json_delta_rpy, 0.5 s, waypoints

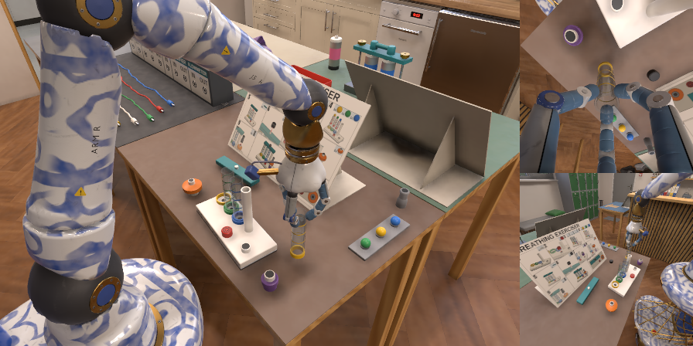R 435 -116 142, 0 0 -100, 99 16 0, 24, tips 0 -19 146, 17 10 146, -18 11 146. Base. Camera -23 -377 658, 62 49 -61, 59 -80 -3

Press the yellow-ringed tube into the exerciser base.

{"arm": {"position": {"x": 61.0, "y": 81.4, "z": 31.9}, "rotation": {"roll": 0.0, "pitch": 0.1, "yaw": 0.0}, "grip": 0.06, "thumb": {"thumb_x": 0.0, "thumb_y": 14.4, "thumb_z": -6.5}, "index": {"index_x": -18.2, "index_y": -10.7, "index_z": -10.3}, "middle": {"middle_x": 17.5, "middle_y": -10.4, "middle_z": -9.3}}}
